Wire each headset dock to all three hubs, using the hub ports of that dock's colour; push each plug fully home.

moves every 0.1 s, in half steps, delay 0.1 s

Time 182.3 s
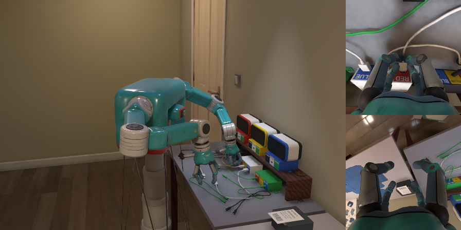C515 R533647552516599498581488558055t500466623i534500623m500534623r466500623e468589508 L585694694517598507409513540013t500507621i508500620m500481622r482500622e561620758

L509502502500502500500
L504502501
L504500498500506500500
L505498497500510500500
L503494503501516498500
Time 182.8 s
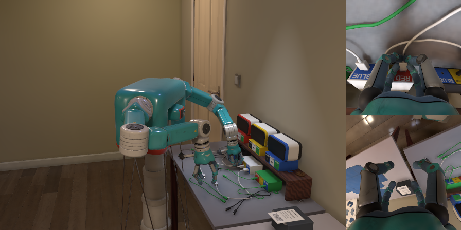C515 R533647552516599498581488558055t500466623i534500623m500534623r466500623e468589508 L587695694518598506411513543013t500507621i508500620m500481622r482500622e561620758

L504492508500518497500
L509490508500512497500
L512490507
L518490507501502496500
L521492506501500496500
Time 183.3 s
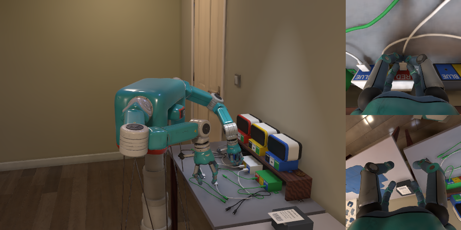C515 R533647552516599498581488558055t500466623i534500623m500534623r466500623e468589508 L588694696519598505416514552013t500507621i508500620m500481622r482500623e561619760

L522492505
L523492506500498497500
L525490507499498502500
L523490506499498504500
L517490504e508486499
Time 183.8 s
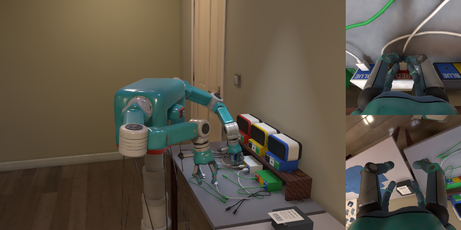C515 R532647552517599498581488558055t500466623i534500623m500534623r466500623e468589508 L588694696516599504416511553013t500507621i508500620m500481622r482500623e561618760

L512492504e506490499
L510492503
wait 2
Lt500482486i473500477m500532476r533500475
L509492502500498500500t500497496i490500492m500517490r517500490
Lt500516502i513500501m500497499r496500499
